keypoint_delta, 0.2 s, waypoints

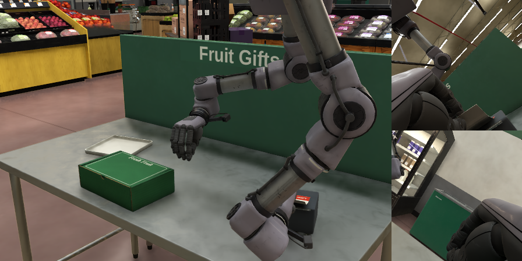R -31 471 1213, -16 84 -52, -44 -53 -73, 0, tips 15 41 125, 21 51 126, 5 50 125, -11 51 122, -29 52 109. L 232 513 1002, 30 50 81, -18 86 -47, 0, tips 15 -42 123, 21 -52 125, 5 -53 125, -11 -47 121, -28 -49 110. Base. Camera 1423, -1 31 95, 100 2 0

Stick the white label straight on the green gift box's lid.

R500500500t501504499i500496499m500499499r500500500l500500500 L497471490500500501500500501t501492497i499509497m500503499r500501500l500500500 B500500500
